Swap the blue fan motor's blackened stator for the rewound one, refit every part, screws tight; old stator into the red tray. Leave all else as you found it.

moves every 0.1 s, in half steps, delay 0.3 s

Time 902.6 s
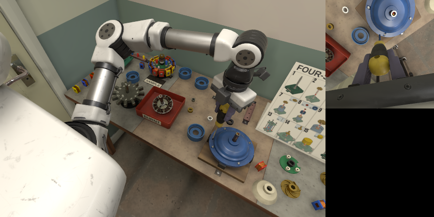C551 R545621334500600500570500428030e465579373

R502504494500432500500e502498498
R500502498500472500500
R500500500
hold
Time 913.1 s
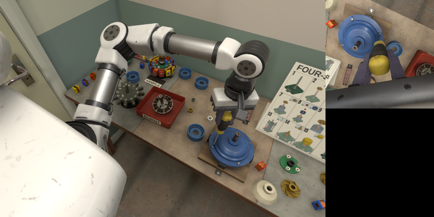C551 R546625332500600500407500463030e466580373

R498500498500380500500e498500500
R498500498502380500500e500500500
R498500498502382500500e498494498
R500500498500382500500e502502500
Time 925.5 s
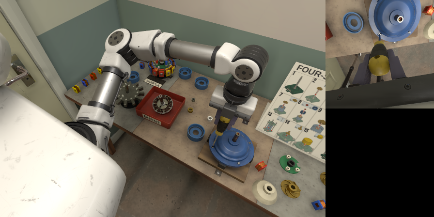C551 R546627331500600500575500434030e469588376

R500506504500622500500e500502500
R500506504500620502500e500500500
R502506504500620502500e502502500
R502506502500622500500e502502500
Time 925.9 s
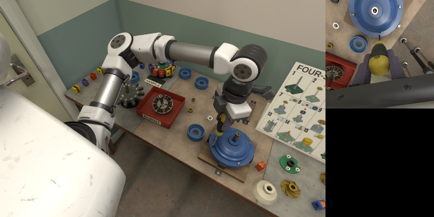C551 R545627331501600499488500401030e469590376

R502506502500622500500e502502500
R502506502500622500500e502502500
R502506502500622500500e502502500
R502506500500622500500e502500500
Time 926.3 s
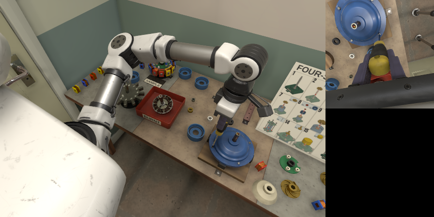C551 R546627331500600500418500443030e469590376

R502506500500622500500e502500500
R504506500500622500500e502502500
R504506500500622500500e502502500
R502506498500622500500e502502500
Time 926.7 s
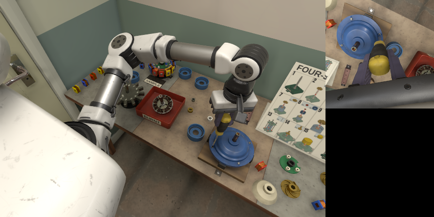C551 R546627331500600500403500525030e469590376

R502506498500622500500e502502500
R500506498498622500500e500502500
R500506498498614500500e498498500
R500506498500574500500
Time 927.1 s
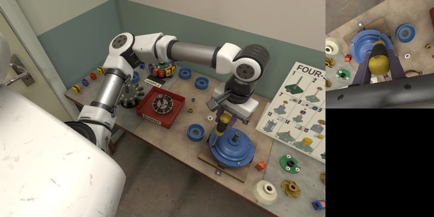C551 R546627331500600500446500584030e470590376

R500506498500532500500
R500506500
hold
hold
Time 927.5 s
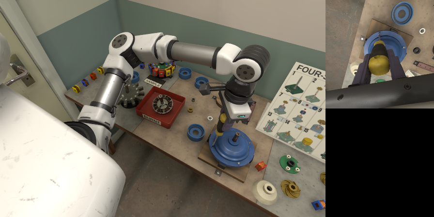C551 R546627331500600500497500600030e470590376

R500500500
R500492500500492502500
R500490502500454500500
R500492502500410500500
R500496502500386500500e479450487
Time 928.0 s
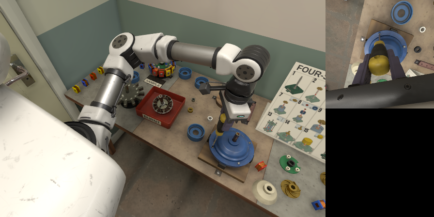C551 R546627331500600500497500600030e470589376

R500498502500380500500e485464489
R498500504500380500500e490482493
R498502502500382500500e498504502
R498500502500382500500e496494498
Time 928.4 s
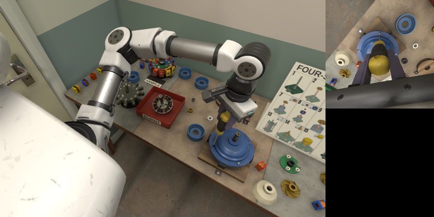C551 R546626331500600500430500572030e467581374

R498500500500380500500e498500500
R496500500502380500500e496494498
R498500500502380500500e500502502
R498498500500380500500e500502502
